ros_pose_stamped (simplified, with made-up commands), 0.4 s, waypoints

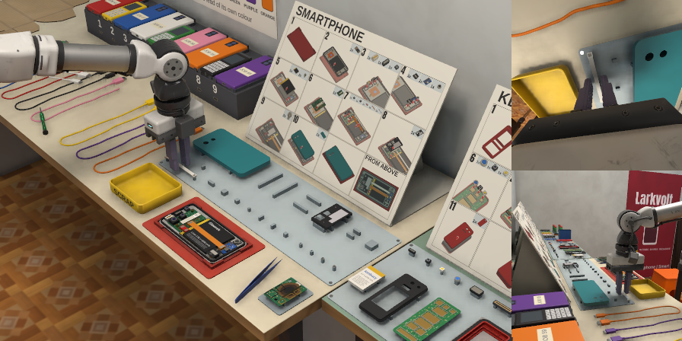R 823 72 22, 0 0 -100, 96 -27 0, 17. Camera -232 -897 949, 67 49 -56, 57 -82 -5
pose: {position: {x: 0.8229, y: 0.0725, z: 0.0219}, orientation: {x: 0.797, y: 0.605, z: 0.000, w: 0.001}}
gripper: {position: 0.0167}

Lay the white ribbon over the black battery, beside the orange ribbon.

pose: {position: {x: 0.8229, y: 0.0724, z: 0.0220}, orientation: {x: 0.799, y: 0.601, z: 0.002, w: 0.002}}
gripper: {position: 0.0000}
